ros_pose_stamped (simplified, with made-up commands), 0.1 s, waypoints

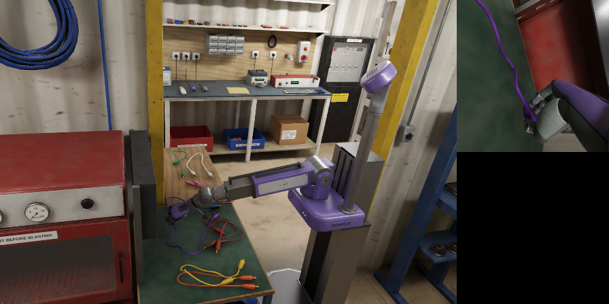R 781 -80 44, 29 -45 -85, 93 35 13, 16, tips 14 32 121, 24 63 123, 5 62 123, -8 28 65, -17 31 57. Base. Camera 973 1306 1157, -28 -85 -45, -96 28 8
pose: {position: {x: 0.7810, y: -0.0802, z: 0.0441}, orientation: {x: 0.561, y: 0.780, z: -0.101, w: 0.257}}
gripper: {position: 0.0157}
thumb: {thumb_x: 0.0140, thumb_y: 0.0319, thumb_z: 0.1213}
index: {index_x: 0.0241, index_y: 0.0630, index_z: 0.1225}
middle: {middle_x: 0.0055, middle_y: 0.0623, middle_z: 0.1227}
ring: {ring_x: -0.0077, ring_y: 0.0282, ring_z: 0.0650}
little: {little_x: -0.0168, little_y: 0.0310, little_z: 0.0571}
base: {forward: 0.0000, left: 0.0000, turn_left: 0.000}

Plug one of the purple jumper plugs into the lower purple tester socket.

pose: {position: {x: 0.7820, y: -0.0525, z: 0.1421}, orientation: {x: 0.445, y: 0.852, z: -0.077, w: 0.264}}
gripper: {position: 0.0015}
thumb: {thumb_x: 0.0170, thumb_y: 0.0580, thumb_z: 0.1103}
index: {index_x: 0.0211, index_y: 0.0490, index_z: 0.1190}
middle: {middle_x: 0.0055, middle_y: 0.0483, middle_z: 0.1162}
ring: {ring_x: -0.0078, ring_y: 0.0283, ring_z: 0.0637}
little: {little_x: -0.0164, little_y: 0.0310, little_z: 0.0578}
base: {forward: -0.0001, left: -0.0001, turn_left: 0.000}
